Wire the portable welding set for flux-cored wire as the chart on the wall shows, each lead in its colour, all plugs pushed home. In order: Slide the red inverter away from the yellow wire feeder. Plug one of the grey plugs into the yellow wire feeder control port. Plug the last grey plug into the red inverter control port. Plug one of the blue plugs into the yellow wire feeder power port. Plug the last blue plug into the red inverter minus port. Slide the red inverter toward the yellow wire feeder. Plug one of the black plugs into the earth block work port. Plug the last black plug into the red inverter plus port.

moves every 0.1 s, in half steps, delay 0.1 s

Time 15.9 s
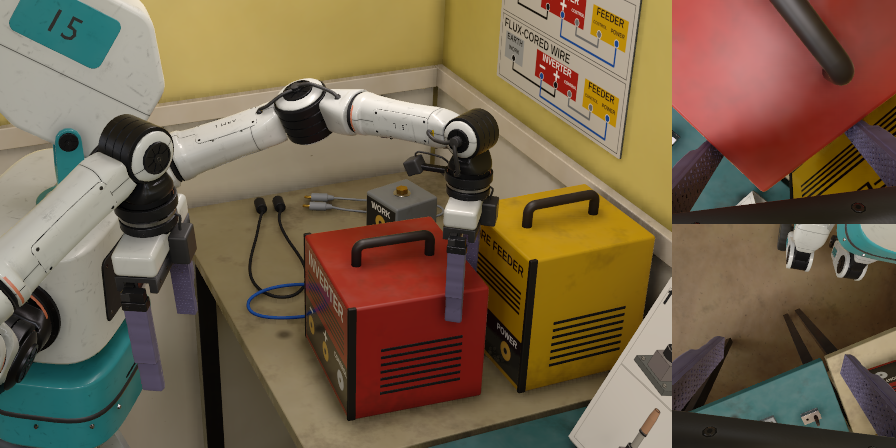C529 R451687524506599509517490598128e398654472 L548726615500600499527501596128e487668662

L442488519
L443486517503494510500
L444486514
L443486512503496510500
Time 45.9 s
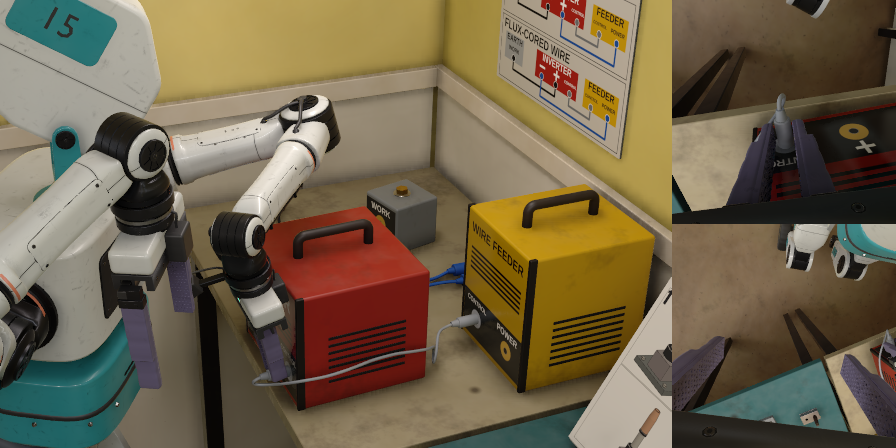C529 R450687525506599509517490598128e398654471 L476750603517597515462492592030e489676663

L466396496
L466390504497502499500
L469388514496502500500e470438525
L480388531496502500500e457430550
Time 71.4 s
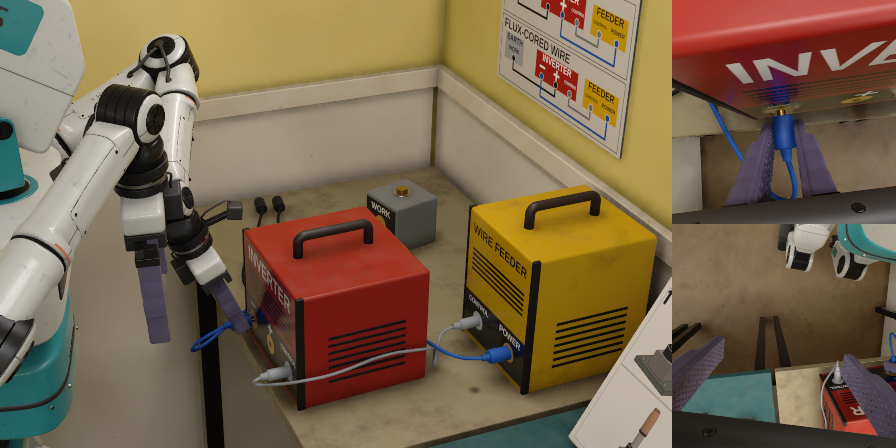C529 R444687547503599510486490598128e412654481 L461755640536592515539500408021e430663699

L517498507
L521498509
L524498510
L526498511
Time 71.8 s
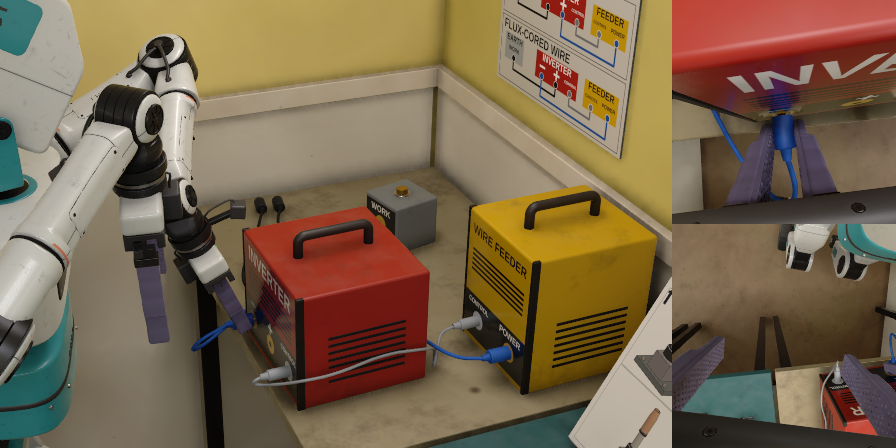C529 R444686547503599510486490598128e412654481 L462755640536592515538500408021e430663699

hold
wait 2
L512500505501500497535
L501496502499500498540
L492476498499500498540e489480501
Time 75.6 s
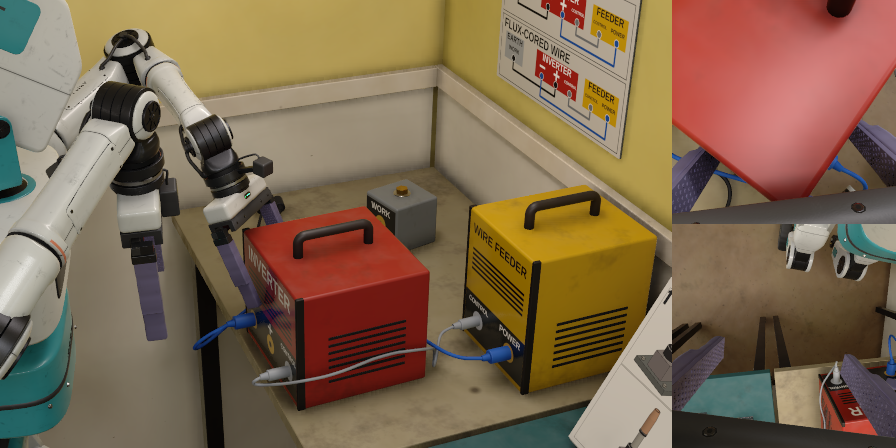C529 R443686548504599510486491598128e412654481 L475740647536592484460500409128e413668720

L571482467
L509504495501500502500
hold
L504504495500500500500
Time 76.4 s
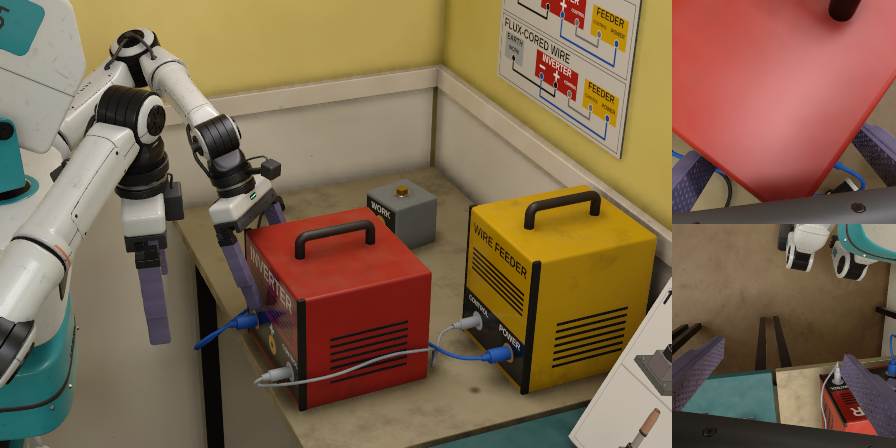C529 R444686547503599510486490599128e412654480 L475740646533593486460500408128e414667719

L499502503508502519500
R500500500 L499496503510500522500
L498492501510500524500
L502490499512500523500
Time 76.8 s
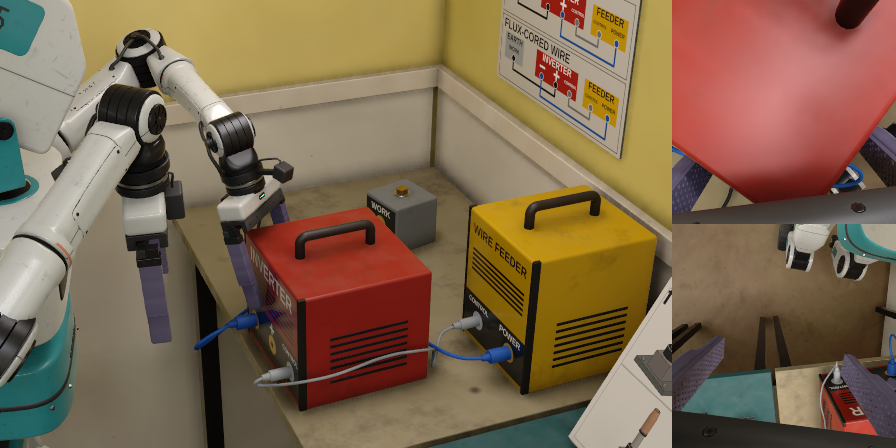C529 R444686548503599510486490598128e412654481 L475740647519598491460500409127e420665713

L504492495510500519500
L509496495507500512500
L511496494503500505500
L518494491
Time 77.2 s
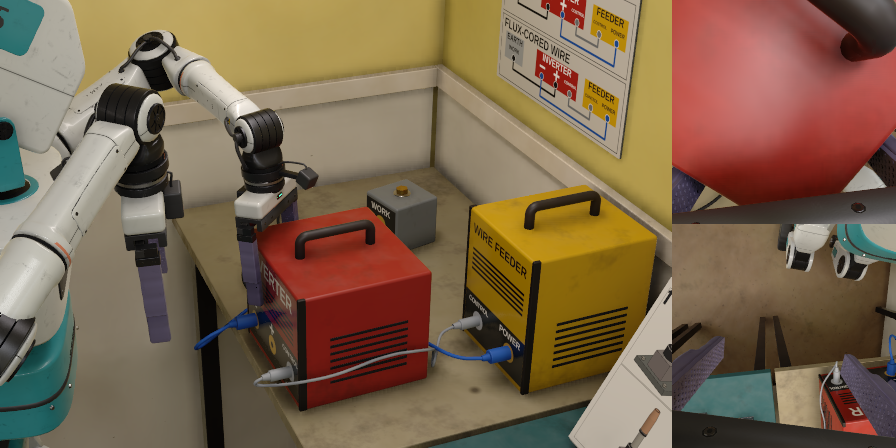C529 R444686548503599510486490598128e412654481 L475739646506600498459500409128e425664707

R501502497 L521492489499500498500
R502502495 L526490486
L530488484
L534486482
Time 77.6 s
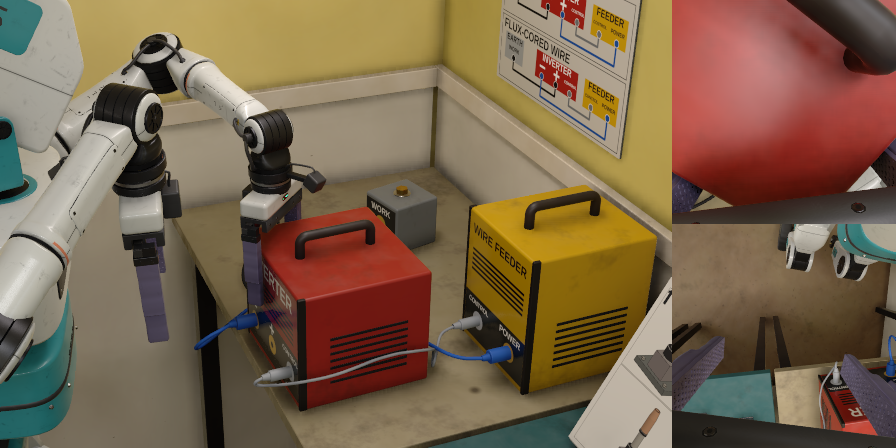C529 R444686548503599510486490598128e412654481 L475738646501600500459500409128e427664704

L537484480
L541484478
L544482476
L548482475
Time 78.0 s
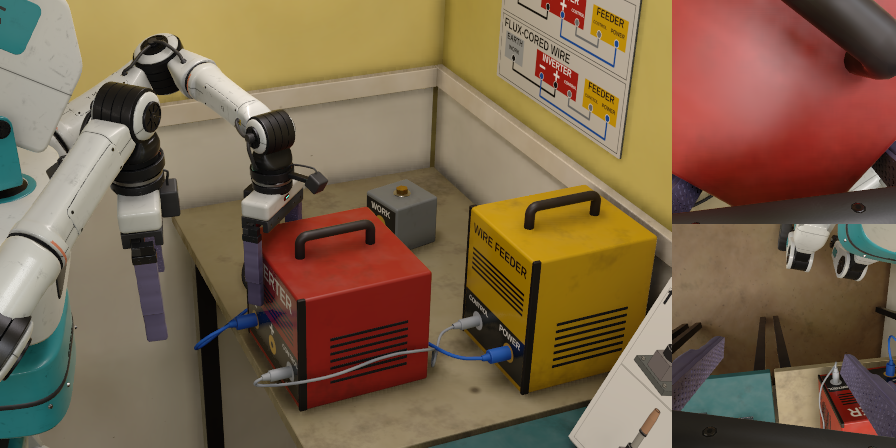C529 R443686548504599510486491598128e412654481 L475738646500600500459500409128e428664703

R509504495 L552482474
L556482473
L556482470495502487500
L556482470
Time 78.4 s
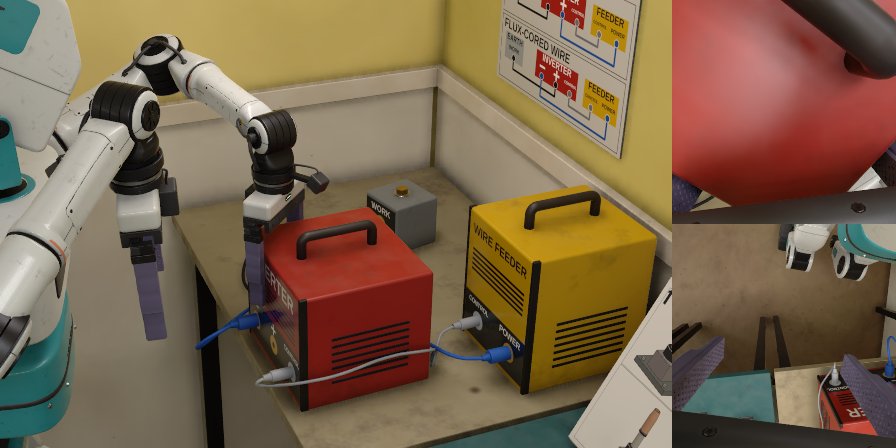C529 R443686548504599510486491599128e412654481 L477738646500600500459500409128e429665702

L553482472
L548480475
R504502498 L546480476
L549480474
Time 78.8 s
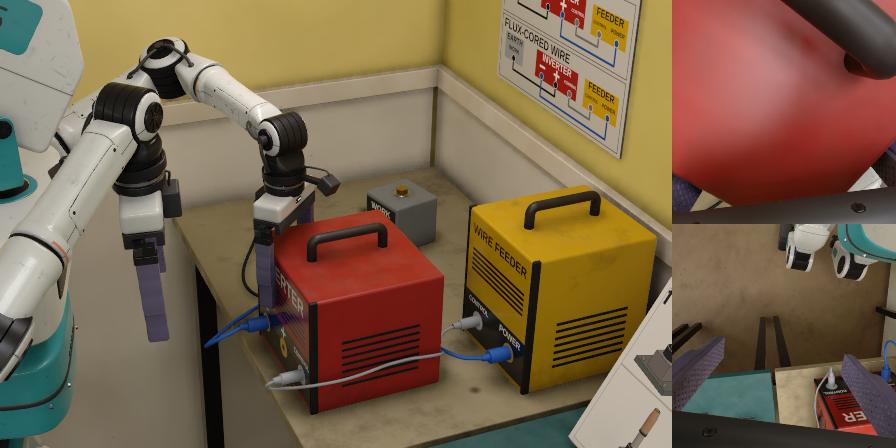C529 R444686548504599510486491599128e412654481 L480738644500600500459500409128e431665699

R507504496 L556480470
L564480466
R509506491 L564480463495502487500
L561480465
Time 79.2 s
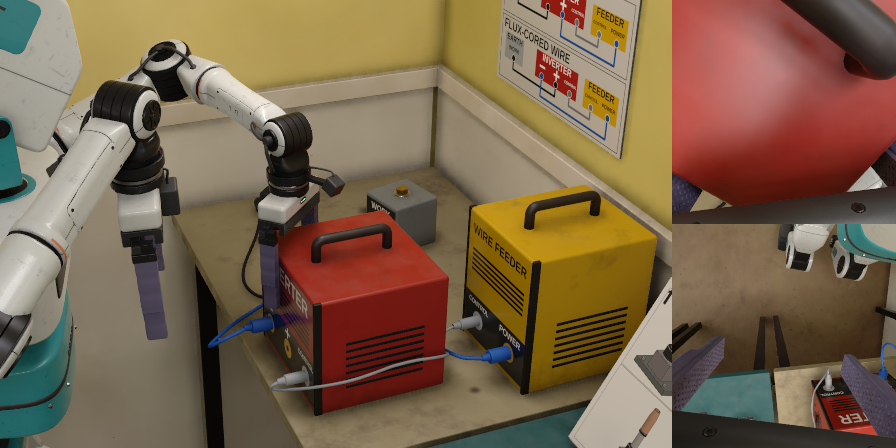C529 R443686548504599510486491599128e412654481 L483738643500600500458500409128e432665697

R506504494 L558480464
L558480464
L558478464
L558478464e509488470
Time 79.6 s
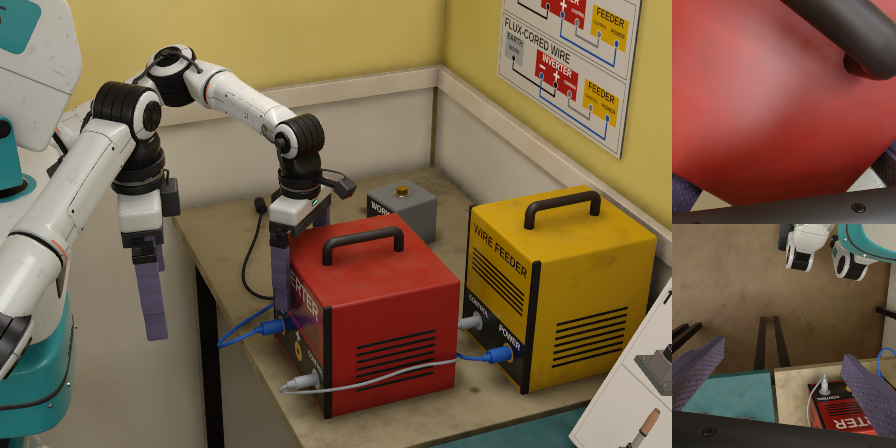C529 R443686548504599510486491599128e412654481 L487738641500600500457500410128e435666694

L556478465
L554478469
L550478471
R507504496 L550478471
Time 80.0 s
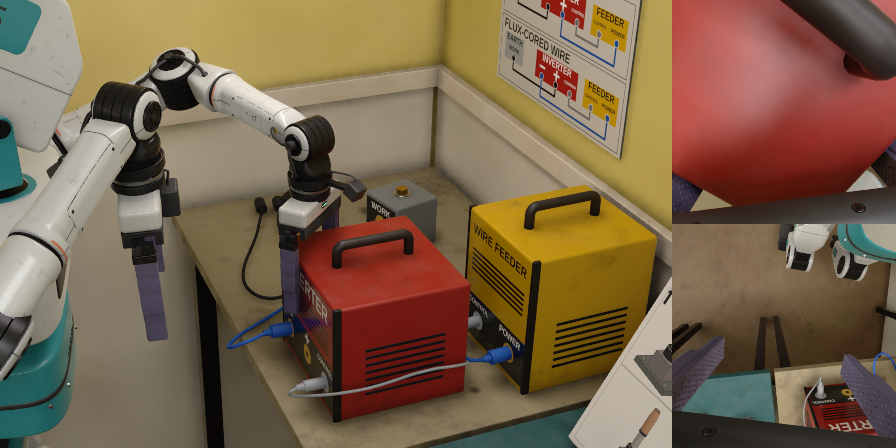C529 R443686548504599510486491599128e412654481 L490738639500600500457500410128e437666690

L550478471
hold
L506504494501500502500
hold
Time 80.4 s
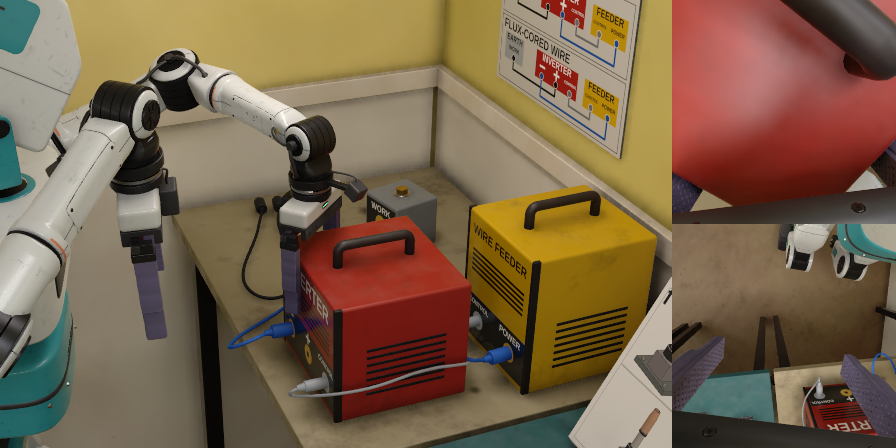C529 R443686548504599510486491599128e412654481 L490738639500600500457500410128e437666690

L508504494
R503500501
L509504495
hold
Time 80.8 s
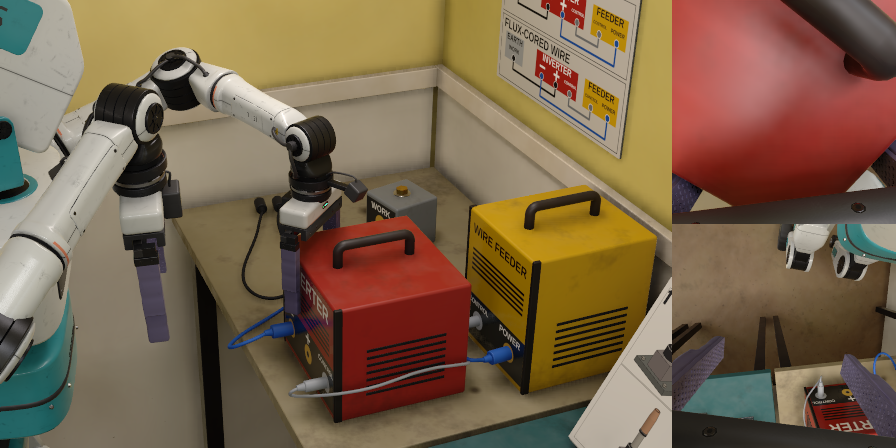C529 R444686548503599510486490599128e412654481 L490738639500600500457500410128e436666691

L505502497
hold
L502502499
hold
L502500499
R500500500 L507498496499500498500
L512496493498500496500
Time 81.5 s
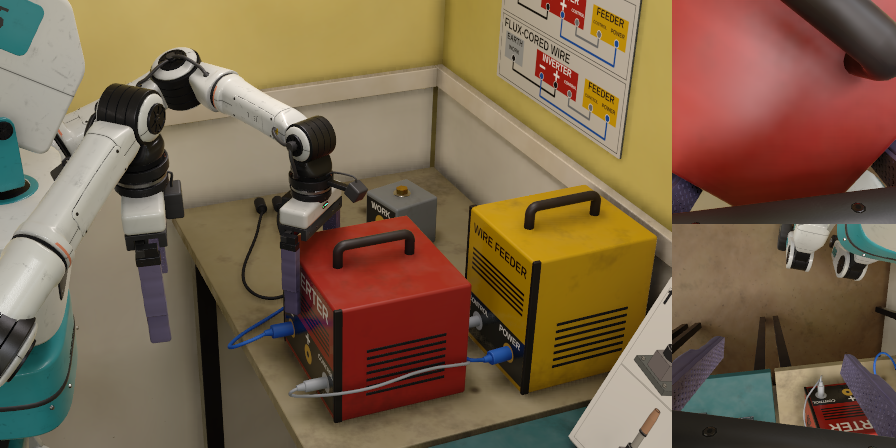C529 R444686548503599510486490598128e412654481 L490738639500600500457500410128e436666691

R501500497 L517494489498500496500
L520490487497500495500
L524488485
R504502498 L527488483
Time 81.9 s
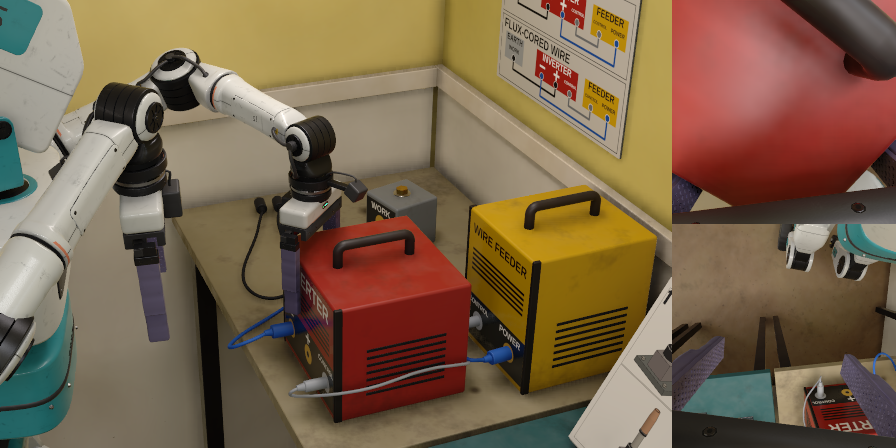C529 R444686548503599510486490598128e412654481 L490738639500600500457500410128e436666690

L531486481
L534486479
L536486478
L538486478
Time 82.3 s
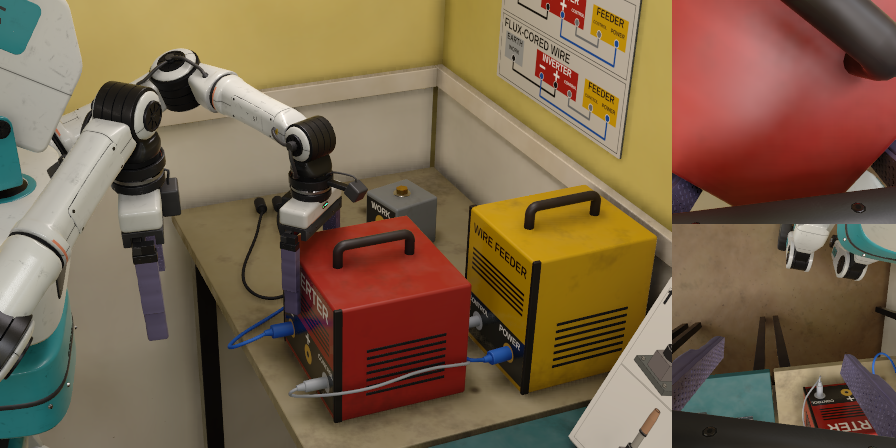C529 R443686548504599510486491598128e412654481 L490738639500600500457500410128e437667690

L540486477
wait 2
L538480478
L538474478
L540470477
L541466476
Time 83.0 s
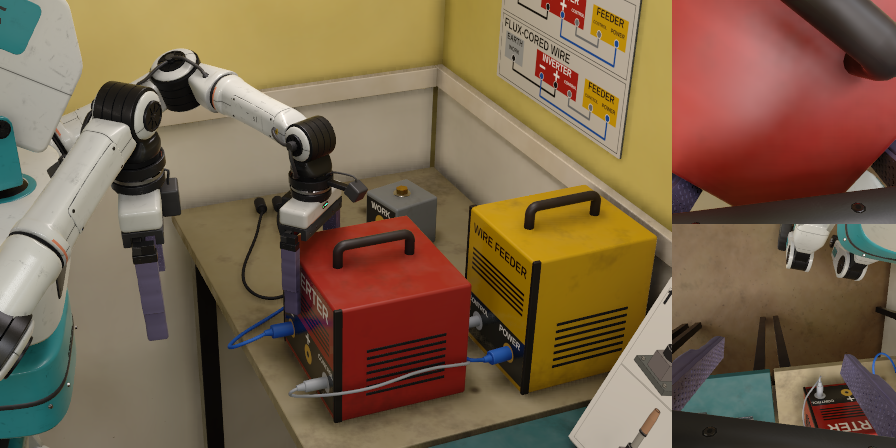C529 R444686548504599510486491599128e412654481 L490738639500600500457500410128e437667690

L543464475
L544462472
L548464470
L548466470
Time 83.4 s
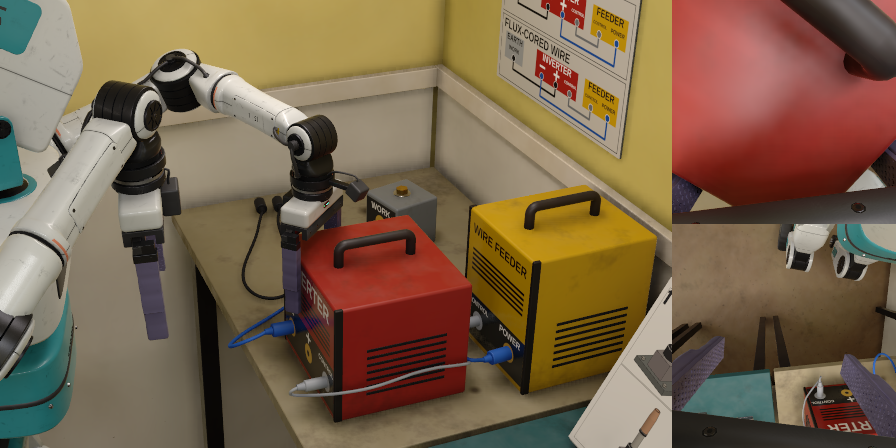C529 R444686548504599510486491599128e412654481 L492738639500600501456501410128e438667688

L542466473
L538464473
L539464475
L540464474
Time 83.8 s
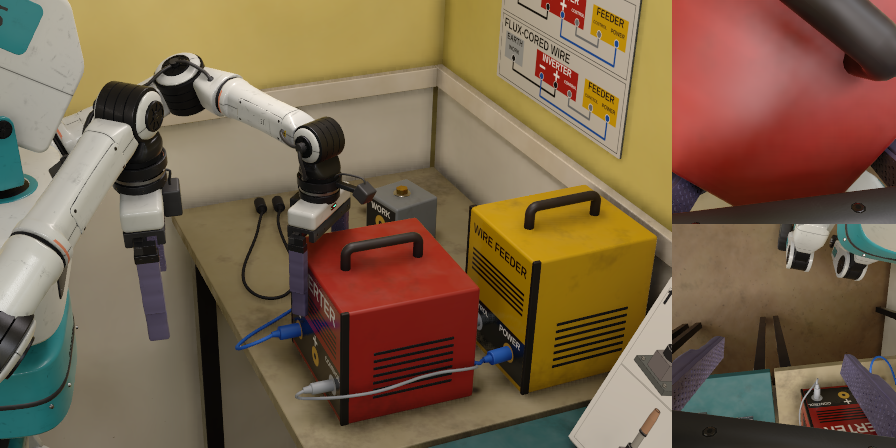C529 R444686548503599510486491599128e412654481 L494738637500600500456500410128e438667686

L543464475
L545466474
hold
hold
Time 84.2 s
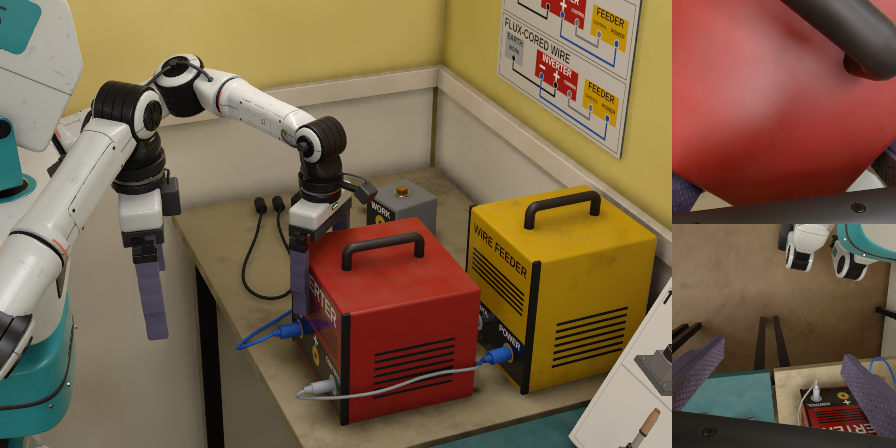C529 R444686548504599510486491599128e412654481 L495738637500600501455501411128e439668685

L532466479
hold
hold
L534464479
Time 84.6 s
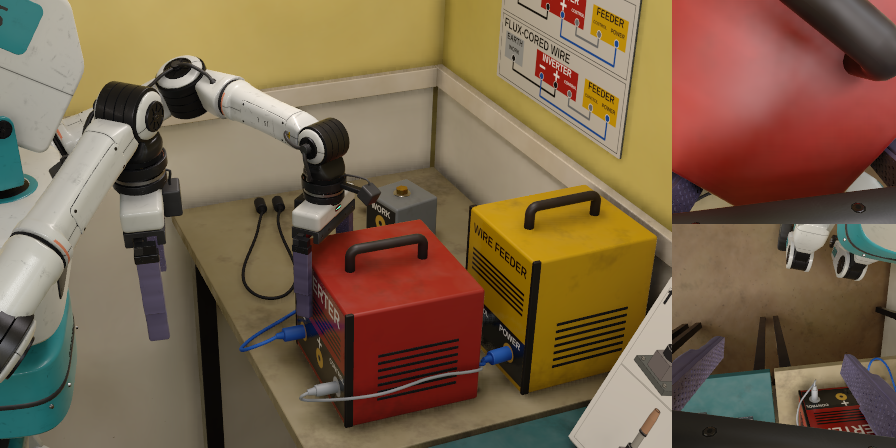C529 R444686548503599510486491599128e412654481 L495738637500600500455500411128e439668685

L537464480
L537464480
L537464480
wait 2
L528474485497498495500
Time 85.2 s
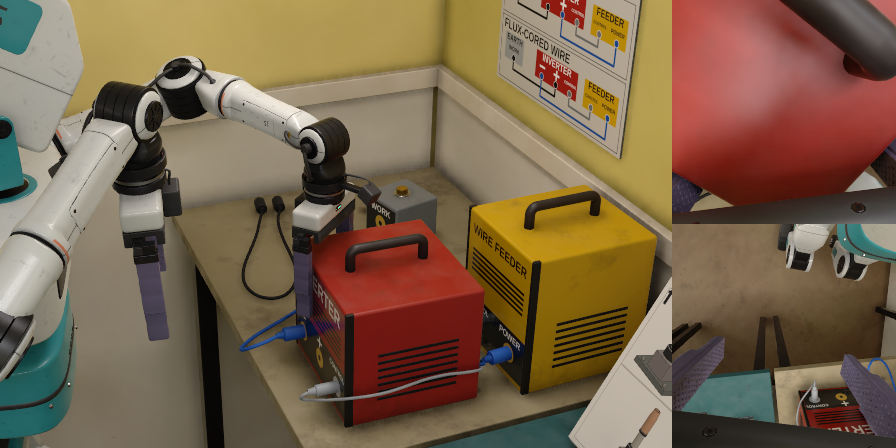C529 R444686548504599510486491599128e412654481 L495738637500600500455500411128e439668685

L518482488498498496500
L510490493500500500500
L499498498501500502500
L477500512
